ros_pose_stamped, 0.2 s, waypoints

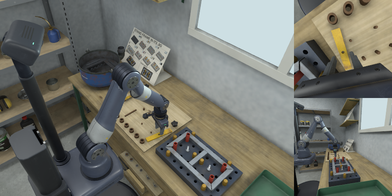R 473 -10 65, 1 0 -100, 20 98 0, 44. Base. Camera -157 -660 1169, 46 56 -68, 78 -63 1
pose: {position: {x: 0.4733, y: -0.0098, z: 0.0648}, orientation: {x: 0.103, y: 0.995, z: 0.000, w: 0.003}}
gripper: {position: 0.0444}
base: {forward: 0.0000, left: 0.0000, turn_left: 0.000}

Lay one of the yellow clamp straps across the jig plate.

pose: {position: {x: 0.4733, y: -0.0103, z: 0.0442}, orientation: {x: 0.103, y: 0.995, z: 0.000, w: 0.003}}
base: {forward: 0.0000, left: -0.0001, turn_left: 0.000}
